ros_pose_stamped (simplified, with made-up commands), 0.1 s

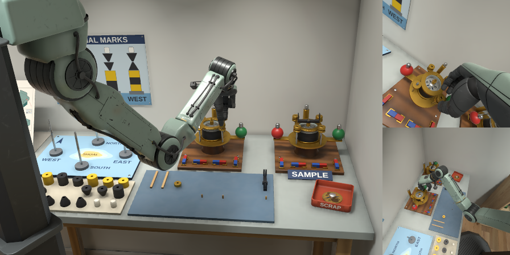R 743 90 171, 0 0 -100, 85 52 0, 30, tips 19 29 149, 31 78 150, 8 78 150, -13 52 69. Base. Camera -397 -781 878, 66 59 -46, 64 -76 -6
pose: {position: {x: 0.7435, y: 0.0896, z: 0.1712}, orientation: {x: 0.488, y: 0.873, z: 0.002, w: 0.001}}
gripper: {position: 0.0300}
thumb: {thumb_x: 0.0193, thumb_y: 0.0292, thumb_z: 0.1488}
index: {index_x: 0.0309, index_y: 0.0785, index_z: 0.1501}
middle: {middle_x: 0.0083, middle_y: 0.0780, middle_z: 0.1500}
ring: {ring_x: -0.0135, ring_y: 0.0515, ring_z: 0.0691}
base: {forward: 0.0000, left: 0.0000, turn_left: 0.000}

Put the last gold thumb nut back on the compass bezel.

pose: {position: {x: 0.7145, y: 0.0908, z: 0.1811}, orientation: {x: 0.488, y: 0.873, z: 0.002, w: 0.001}}
gripper: {position: 0.0381}
thumb: {thumb_x: 0.0193, thumb_y: 0.0272, thumb_z: 0.1488}
index: {index_x: 0.0309, index_y: 0.0834, index_z: 0.1501}
middle: {middle_x: 0.0083, middle_y: 0.0836, middle_z: 0.1499}
ring: {ring_x: -0.0135, ring_y: 0.0505, ring_z: 0.0751}
base: {forward: -0.0001, left: 0.0000, turn_left: 0.000}
